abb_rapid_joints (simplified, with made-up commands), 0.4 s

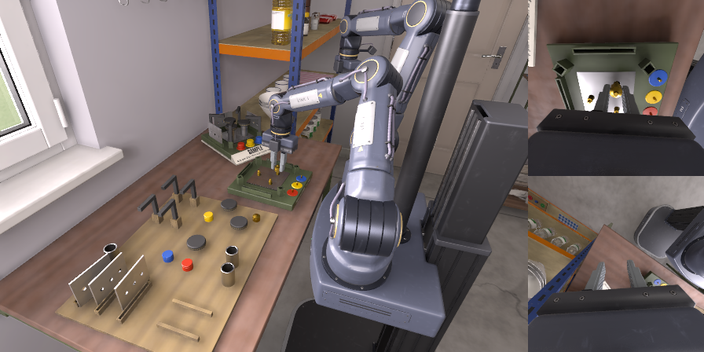R joints 46 -17 -5 101 -14 80 -85, 191 -485 1113, 0 0 -100, -58 82 0, 40. L joints -85 72 -53 82 40 65 106, 350 -190 922, 2 2 -100, -98 19 -2, 22. Torso joints 514. Base. Camera 111 713 1482, 26 -80 -54, -95 -32 2
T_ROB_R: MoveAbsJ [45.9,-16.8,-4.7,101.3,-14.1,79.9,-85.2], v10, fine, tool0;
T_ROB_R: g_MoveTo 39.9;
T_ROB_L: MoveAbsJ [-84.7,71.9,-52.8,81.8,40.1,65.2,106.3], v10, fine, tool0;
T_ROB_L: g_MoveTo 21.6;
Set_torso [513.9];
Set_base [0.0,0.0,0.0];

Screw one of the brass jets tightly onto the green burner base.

T_ROB_R: MoveAbsJ [45.9,-16.7,-4.7,101.3,-14.1,79.9,-85.2], v10, fine, tool0;
T_ROB_L: MoveAbsJ [-84.0,73.0,-52.6,80.3,39.6,66.3,107.1], v20, fine, tool0;
T_ROB_L: g_MoveTo 0.1;
Set_base [0.0,0.2,0.0];
